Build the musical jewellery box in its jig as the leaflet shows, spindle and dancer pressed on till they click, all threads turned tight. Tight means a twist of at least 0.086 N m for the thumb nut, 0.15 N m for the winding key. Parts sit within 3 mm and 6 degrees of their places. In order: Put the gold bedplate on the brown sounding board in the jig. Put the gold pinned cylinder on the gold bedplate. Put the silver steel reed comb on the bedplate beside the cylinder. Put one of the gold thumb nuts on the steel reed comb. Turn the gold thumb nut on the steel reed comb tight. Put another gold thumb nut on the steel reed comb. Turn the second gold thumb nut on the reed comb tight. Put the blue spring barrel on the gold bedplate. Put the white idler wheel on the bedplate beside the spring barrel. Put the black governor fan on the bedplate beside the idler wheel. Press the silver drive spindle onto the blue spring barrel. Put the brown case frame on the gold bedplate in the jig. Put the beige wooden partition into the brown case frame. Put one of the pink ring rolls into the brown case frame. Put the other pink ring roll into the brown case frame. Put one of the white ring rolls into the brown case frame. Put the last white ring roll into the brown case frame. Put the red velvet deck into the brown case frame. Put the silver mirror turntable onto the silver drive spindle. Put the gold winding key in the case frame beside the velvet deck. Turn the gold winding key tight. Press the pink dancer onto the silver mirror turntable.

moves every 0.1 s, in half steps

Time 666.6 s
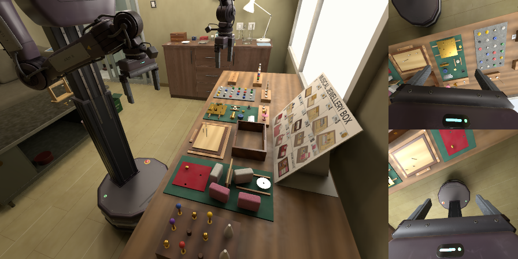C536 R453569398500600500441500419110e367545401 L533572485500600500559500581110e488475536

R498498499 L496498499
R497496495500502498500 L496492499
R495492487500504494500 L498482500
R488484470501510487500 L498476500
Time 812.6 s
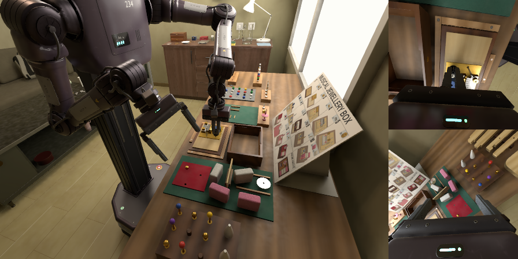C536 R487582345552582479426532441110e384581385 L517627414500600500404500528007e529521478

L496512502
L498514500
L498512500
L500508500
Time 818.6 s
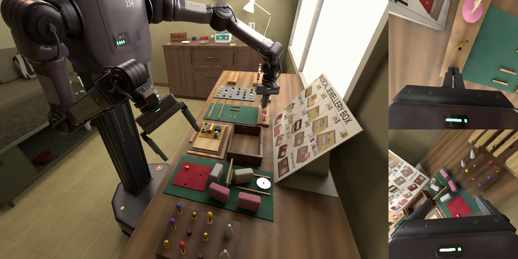C536 R487582346552583478426531441110e384581385 L590630473500600500401500510004e528521493

hold
hold
hold
L496480499
L492462497
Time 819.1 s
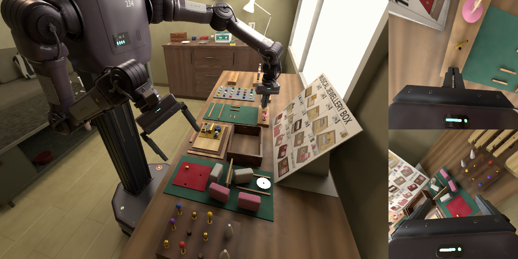C536 R487582346552583478426531441110e384581385 L590630473500600500401500510004e528520493

L472444485
L449438468
L427456453
L412484443
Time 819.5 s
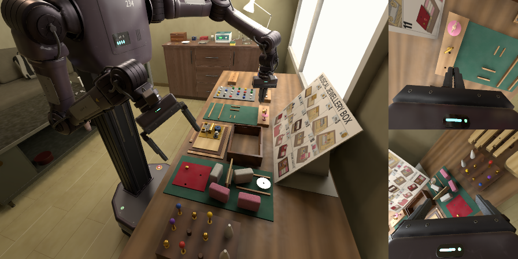C536 R487582346552582478426531441110e384581385 L582618469501600500401501510004e526512504

L407496437
L409498437
L409500439
L407500439e503500492
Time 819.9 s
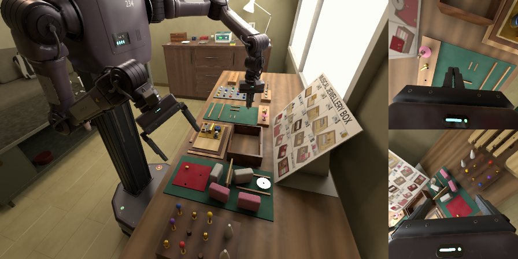C536 R487582346552583478426531441110e384581385 L560618453501600500401501510004e525512507

L405498440e508498481
L407498439
L409498439
L409498439
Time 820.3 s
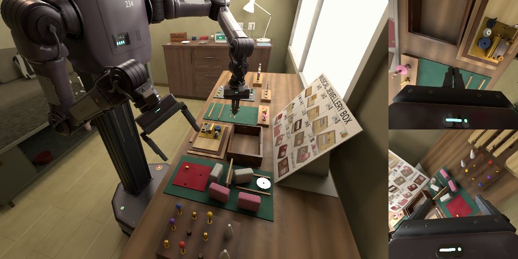C536 R487582346552583478426532441110e384581385 L540617440500600500401500510004e526512503

L412500441
L416502444
L436504458
L458510473
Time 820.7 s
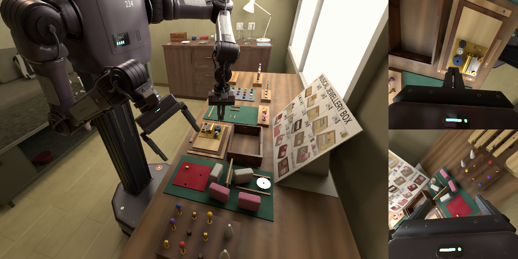C536 R487582346552583478426532441110e384581385 L524618429500600500401500511004e528515494

L480514486
L494516497
L498512502
L500506502
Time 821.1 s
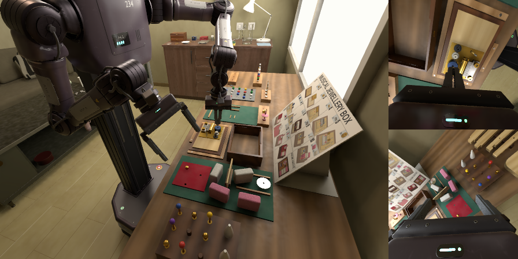C536 R487582345552582478426532441110e384581385 L520621426500600500401500510004e528518491

L500502500
L498502500
hold
hold
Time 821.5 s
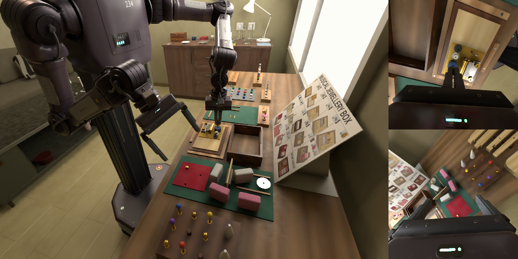C536 R487582346552582478426532441110e384581385 L521622427500600500401500510004e528518491

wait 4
L498500500
L498502500
L498506500
L498508498
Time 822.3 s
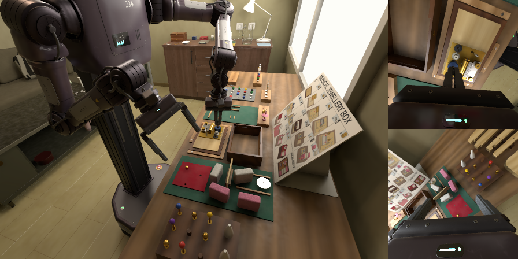C536 R487582346552582478426532441110e384581385 L521623427500600500401500510004e528518491

L498508498
L500508500
hold
hold
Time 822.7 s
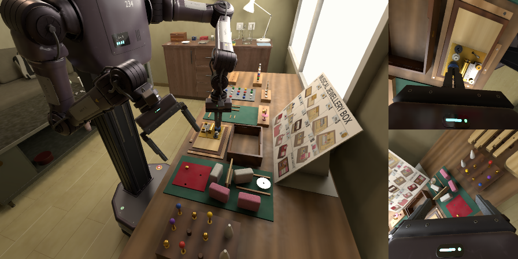C536 R487582346552582478426532441110e384581385 L521624426500600500401500510004e528519490

hold
L498506500
L498512500
L498516502
L498520500
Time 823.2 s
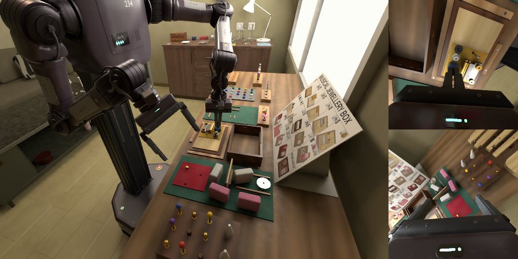C536 R487582346552582478426532441110e384581385 L521625426500600500401500510004e528519490

L498526500
L498526502
L498528502
hold
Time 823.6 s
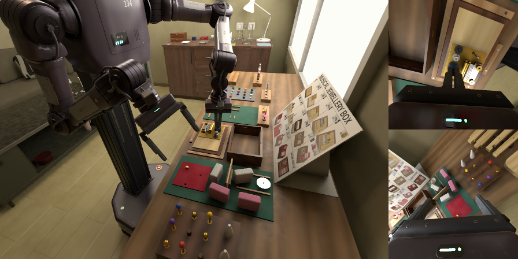C536 R487582346552582478426532441110e384581385 L521625426500600500401500510004e528520490

hold
L498522502
L498516502
L498510502
L498504502
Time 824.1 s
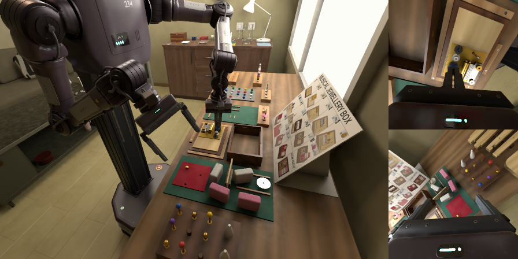C536 R487583345552583479426532441110e385581385 L521625426500600500401500510004e528520490

L498498502
L498492502
L498492500
hold
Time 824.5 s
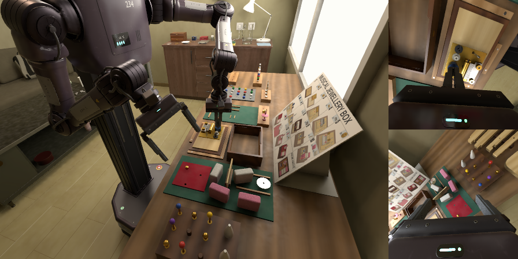C536 R487582345552583478426532441110e384581385 L521625426500600500401500510004e528519490

hold
hold
L498502500
L498506500500500500511
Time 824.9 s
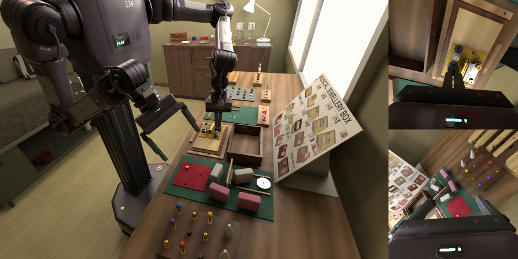C536 R487582345552582478426532441110e384581385 L521625426500600500401500510004e528519490

hold
hold
hold
L498498500
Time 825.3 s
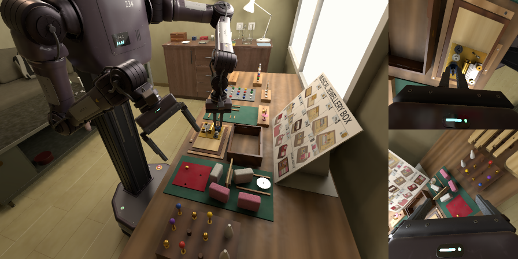C536 R487582345552582478426532441110e384581385 L521625426500600500401500510015e528520490

L498490500
L498476500
L498454500e503474506
L498438500e503464510
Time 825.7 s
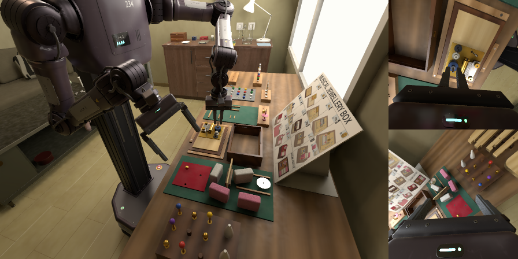C536 R487582346552582478426532441110e384581385 L521620426500600500401500510015e528517491

L498430502
L498432500
L498448500
L498470500
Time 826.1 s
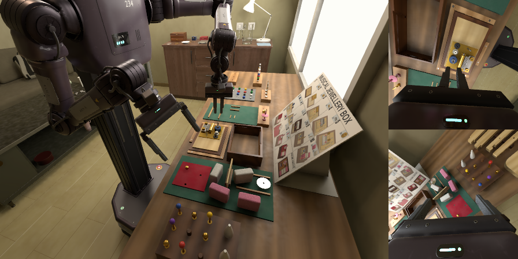C536 R487582346552582478426532441110e384581385 L521606426500600500401500510015e529510494

L498486500
hold
hold
B500499499
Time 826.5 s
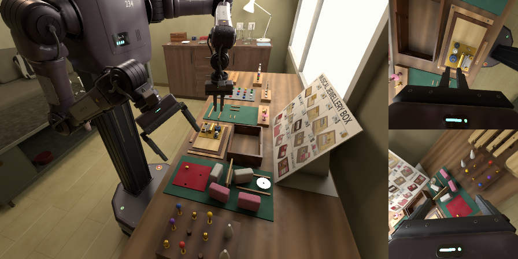C536 R487582345552583478426532441110e384581385 L521604426500600500401500510015e528509494

B502491493
B506478481
B510463468
B512453459
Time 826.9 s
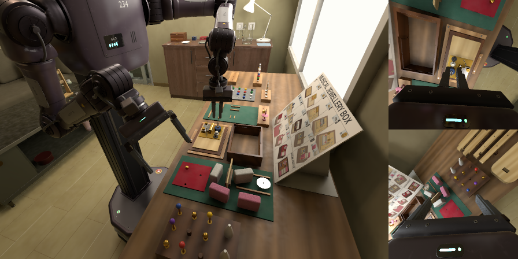C536 R480582334551582475423531445110e379581378 L518605413500600499401500516015e529509479

B512448456
B512450457
B510458464
B507471475
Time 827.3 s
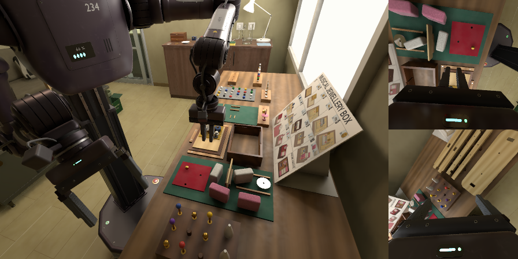C536 R458583302548583470416532456110e364581361 L506604376500600501404500528015e527509442

B503486487
hold
hold
hold
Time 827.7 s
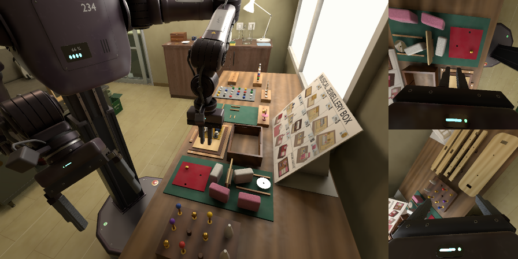C536 R455582300547582468415531457110e361581358 L505604373500600500405500530015e526509437

hold
hold
hold
hold
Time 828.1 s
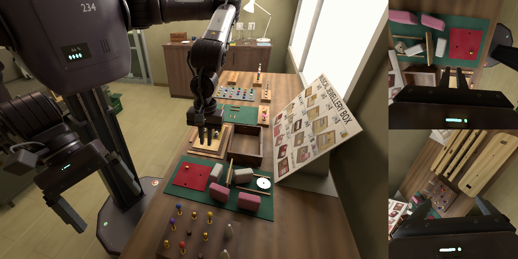C536 R455583299547583468415532457110e362581359 L504604371500600500405500531015e526509436

hold
hold
L511502507500500500507
L526504514
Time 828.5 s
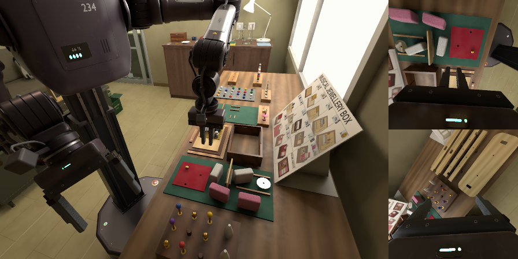C536 R455582299547582468415532457110e362581359 L506605372500600500405500531015e526509437

L550510527
L570514537
L582516541500498500500
L587516542
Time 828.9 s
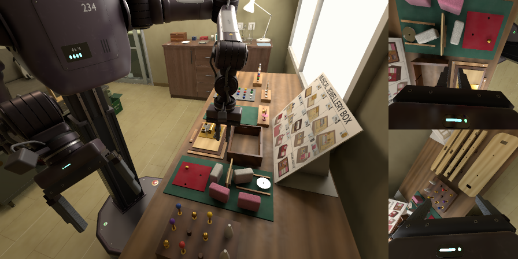C536 R455582299547582468415532457110e362581359 L522608380500600500405500530022e525510446

L585516543
L585516543
L585516543
L585516543499498498500
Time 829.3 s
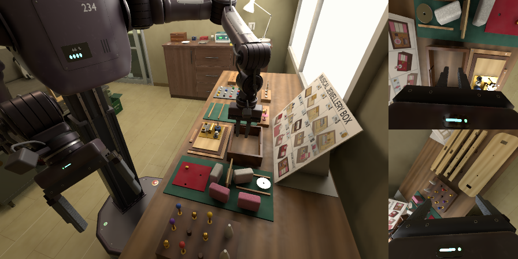C536 R455582299547582468415532457110e362581359 L542612390500600500404500530022e524510453

L585516543e501500502
L585516543e502498493
L586514540
L581516539
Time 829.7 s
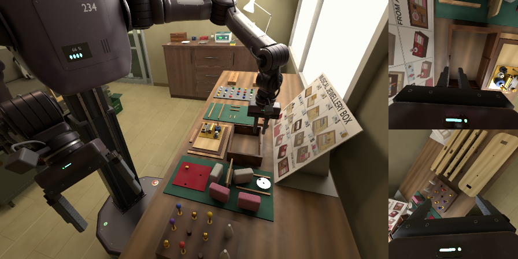C536 R455582299547582468415531457110e362581359 L562616399500600500404500529022e524511453

L557520531
L534524518
L515520507
L503512501500498500500
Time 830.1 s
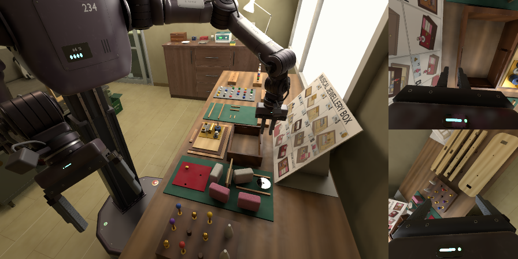C536 R455582299547583468415531457110e362581359 L569621403500600500404500529022e524513450

L497506499
hold
hold
hold
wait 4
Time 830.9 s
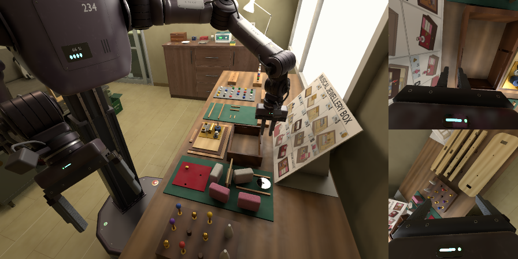C536 R455582299547583468415531457110e362581359 L569622403500600500404500528022e524514449

L489488493
L482480485
L474486473
L467498465
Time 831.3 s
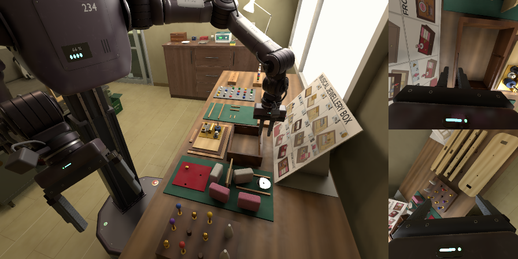C536 R455582299547582468415531457110e362581359 L566620400500600500404500528022e524513449

L474506473
L488510489
L495508498
hold
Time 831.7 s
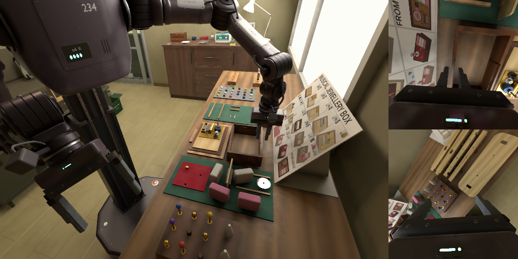C536 R455582299547583468415531457110e362581359 L563622396500600500404500528022e525514448

hold
hold
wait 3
L498508501
L498518501
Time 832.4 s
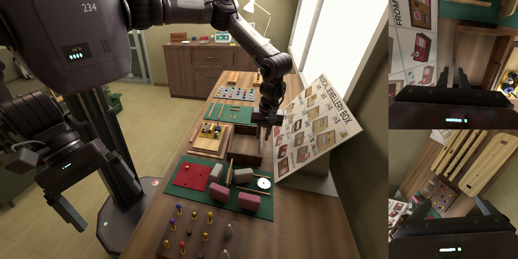C536 R455582299547582468415532457110e362581359 L563623396500600500404500528022e525514447

L498524501
L498526501
L496532499
L497532499
